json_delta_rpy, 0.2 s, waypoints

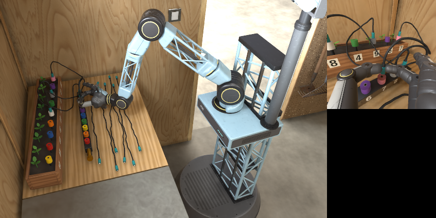R 775 -402 974, 79 -58 -18, -59 -81 0, 5, tips 0 -10 156, 30 94 176, 0 18 158, -30 95 176. Base. Camera 822 1014 2073, -28 -70 -66, -93 36 2

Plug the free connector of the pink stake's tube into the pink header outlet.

{"arm": {"position": {"x": 1.6, "y": 0.9, "z": -7.8}, "rotation": {"roll": 0.1, "pitch": 0.4, "yaw": 0.0}, "grip": 0.00, "thumb": {"thumb_x": 0.0, "thumb_y": 21.5, "thumb_z": -15.6}, "index": {"index_x": 0.0, "index_y": 0.0, "index_z": -0.1}, "middle": {"middle_x": 0.0, "middle_y": -36.0, "middle_z": -26.0}, "ring": {"ring_x": 0.0, "ring_y": -0.1, "ring_z": 0.0}}}
